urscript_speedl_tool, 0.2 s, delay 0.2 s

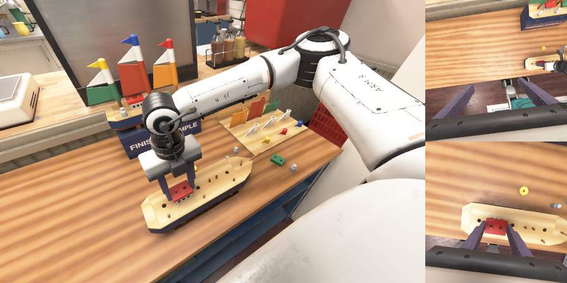R -92 440 261, 0 100 1, 85 0 53, 59. L -422 31 81, 0 100 0, 84 0 53, 128. Base. Head -32 44. Camera 548, 0 69 72, 100 0 0

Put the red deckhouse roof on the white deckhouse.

speedl(in_tool([0.000, 0.000, 0.000, 0.00, 0.00, 0.00]), a=5) # right
rq_move(112) # right
speedl(in_tool([0.000, 0.000, 0.000, 0.00, 0.00, 0.00]), a=5) # left
rq_move(0) # left
set_base([0.000, 0.000, 0.00])
set_head([0.00, 0.00])
